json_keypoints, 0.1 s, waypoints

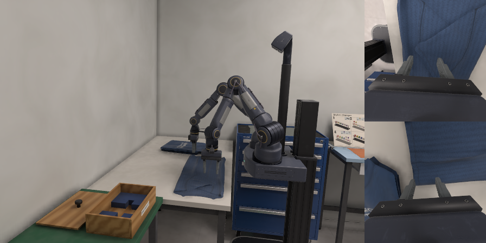R 529 -280 68, 0 0 -100, 0 100 0, 50. L 367 189 82, 0 0 -100, 100 -1 0, 60. Base. Camera 268 1662 614, 18 -97 -17, -98 -18 2
{"right": {"points": [529.6, -280.1, 187.7, 529.5, -315.5, 67.8, 529.5, -245.4, 67.6]}, "left": {"points": [367.3, 188.9, 201.9, 406.9, 188.5, 81.8, 327.3, 189.1, 81.9]}, "base": [0.0, 0.0, 0.000]}

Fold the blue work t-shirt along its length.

{"right": {"points": [530.8, -263.6, 187.7, 530.6, -298.9, 67.7, 530.6, -228.8, 67.6]}, "left": {"points": [367.4, 188.3, 201.8, 407.2, 188.5, 81.8, 327.6, 188.8, 81.8]}, "base": [-1.1, -13.5, 0.000]}
